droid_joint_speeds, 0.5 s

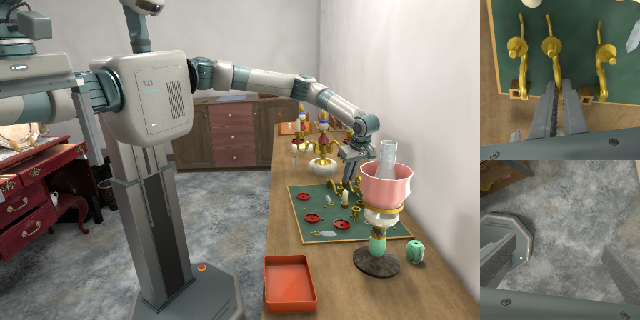R joints 106 76 -76 112 -74 115 -140, 454 -479 442, 0 0 -100, 0 -100 0, 128. L joints 72 47 -91 74 79 -91 -8, 604 457 56, -26 19 -95, -59 -80 0, 9. Torso joints 790. Base. Camera 928 -608 594, -59 72 -37, 79 60 -9

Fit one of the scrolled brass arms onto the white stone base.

[0.00, 0.00, 0.00, 0.00, 0.00, 0.00, 0.00, 0.00, 0.12, 0.19, 0.06, 0.30, 0.09, -0.08, 0.61, 1.00, -0.001, 0.000, 0.000, 0.000]
